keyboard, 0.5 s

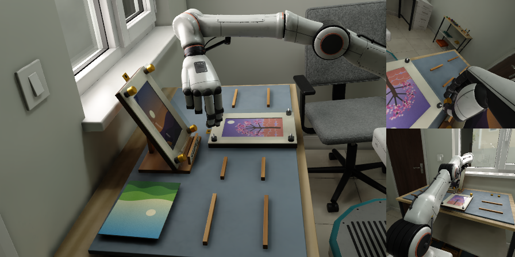R 3 522 1045, -1 100 2, 17 2 -99, 13, tips 22 48 177, 34 81 179, 9 83 178, -14 60 80, -31 59 73. Base. Camera 632, -5 47 88, 99 10 0

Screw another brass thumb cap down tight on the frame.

> d2 f23 w1 x13
